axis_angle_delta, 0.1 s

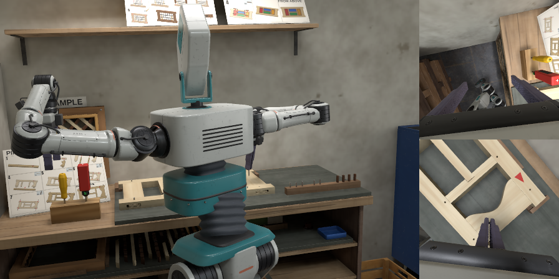R 315 -465 121, 17 5 -98, 25 -97 0, 5. L 330 419 306, 0 0 -100, 88 -47 0, 128. Base. Camera -1072 835 620, 78 -60 -19, -62 -79 -4

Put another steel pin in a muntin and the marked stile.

right position: 4.9 4.1 -0.1; rotation: 0.00 -0.15 -0.99 4.1; gripper: 0.0
left position: 0.0 0.0 0.0
base: 0.0 0.0 0.0
